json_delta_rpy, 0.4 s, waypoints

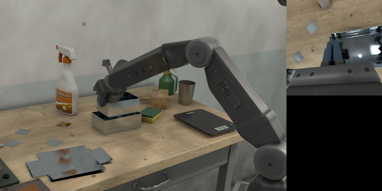R 615 -196 114, 56 -30 -77, -49 -87 -1, 3. Camera -28 902 564, 38 -87 -31, -90 -42 7

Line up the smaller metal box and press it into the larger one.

{"arm": {"position": {"x": -1.2, "y": -2.3, "z": -24.1}, "rotation": {"roll": -0.1, "pitch": 0.1, "yaw": -0.1}, "grip": 0.00}}
